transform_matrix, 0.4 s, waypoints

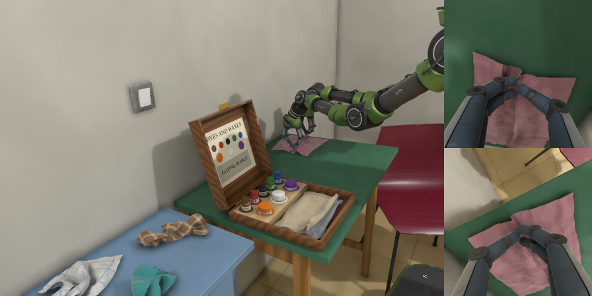R 788 -186 822, -3 0 -100, -98 21 3, 0, tips 0 -5 143, 12 8 145, -12 9 145. L 747 4 819, -3 -1 -100, 97 26 -3, 0, tips 0 7 142, 12 -10 144, -12 -10 145. Base. Camera -84 1207 1357, 70 -62 -34, -68 -72 -10
right matrix: -0.209 -0.977 -0.029 0.788 -0.978 0.209 0.004 -0.186 0.002 0.030 -1.000 0.822; gripper: 0.000; thumb: 0.000 -0.005 0.143; index: 0.012 0.008 0.145; middle: -0.012 0.009 0.145
left matrix: -0.259 0.965 -0.026 0.747 0.966 0.259 -0.010 0.004 -0.003 -0.028 -1.000 0.819; gripper: 0.000; thumb: 0.000 0.007 0.142; index: 0.012 -0.010 0.144; middle: -0.012 -0.010 0.145
base: 0.000 0.000 0.000

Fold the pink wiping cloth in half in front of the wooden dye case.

right matrix: -0.209 -0.978 -0.020 0.789 -0.978 0.209 0.010 -0.185 -0.005 0.022 -1.000 0.822; gripper: 0.043; thumb: 0.000 -0.030 0.146; index: 0.012 0.030 0.146; middle: -0.012 0.029 0.146
left matrix: -0.259 0.965 -0.030 0.747 0.966 0.259 -0.010 0.004 -0.002 -0.031 -1.000 0.819; gripper: 0.043; thumb: 0.000 0.030 0.146; index: 0.012 -0.030 0.147; middle: -0.012 -0.030 0.146
